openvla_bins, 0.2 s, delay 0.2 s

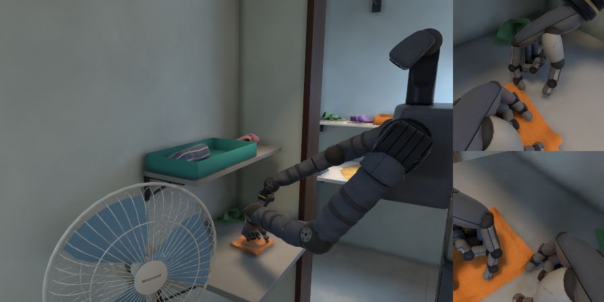R 129 351 1441, 13 95 -27, -99 15 5, 20, tips 15 22 124, 15 70 125, 6 43 74, -10 40 66, -22 39 60. L 149 364 1366, 50 77 40, 59 3 -80, 19, tips 15 -23 124, 15 -71 125, 6 -43 74, -10 -40 66, -21 -39 59. Base. Camera 1419, 0 -98 -21

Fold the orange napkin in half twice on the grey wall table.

128 128 128 128 128 128 54 128 128 128 128 129 128 128 128 128 128 128 128 128 128 128 135 127 128 128 128 128 52 128 128 128 128 128 128 128 128 128 128 128 128 128 128 128 128 128 128
